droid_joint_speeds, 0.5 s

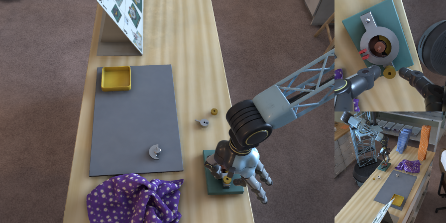R joints 44 55 66 113 -61 58 -140, 663 35 71, 0 0 -100, -98 -21 0, 33, tips 0 -30 176, 30 113 167, 0 26 178, -30 111 167. Torso joints 480. Camera 583 498 952, 33 -51 -80, -83 -56 2

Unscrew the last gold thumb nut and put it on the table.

[-0.10, -0.15, -0.19, 0.00, 0.18, -0.16, 1.15, 0.79, 0.000, 0.000, 0.000, 0.000, 0.000, 0.000, 0.000, 0.000, 0.000, 0.000, 0.016, -0.012, 0.001]
